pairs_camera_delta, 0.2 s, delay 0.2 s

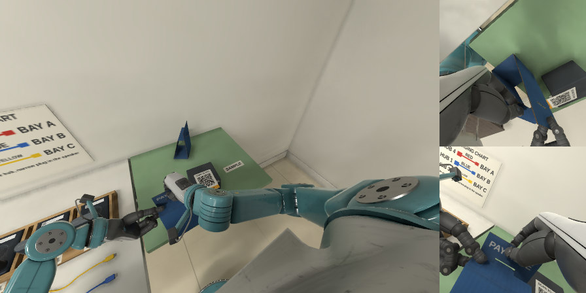R -159 153 466, -44 54 71, -51 -81 30, 0, tips 17 52 121, 16 61 125, 7 45 63. L -184 201 455, 83 -38 41, -11 -83 -54, 0, tips 16 -41 124, 17 -51 125, 6 -45 62. Base. Camera 592, 0 -73 -68

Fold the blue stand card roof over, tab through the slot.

R: position x=+0 y=+3 z=+3 rotation rx=-0.3 ry=+0.3 rz=-0.4 thumb thumb_x=+1 thumb_y=+17 thumb_z=-9 index index_x=+3 index_y=-25 index_z=-11 middle middle_x=+0 middle_y=+0 middle_z=+0 | L: position x=-2 y=-1 z=+4 rotation rx=-2.0 ry=+0.8 rz=-0.9 grip=+1 thumb thumb_x=+8 thumb_y=-28 thumb_z=-14 index index_x=+5 index_y=+25 index_z=-14 middle middle_x=+0 middle_y=+0 middle_z=+0 | base forward=+0 left=+0 turn_left=+0.0
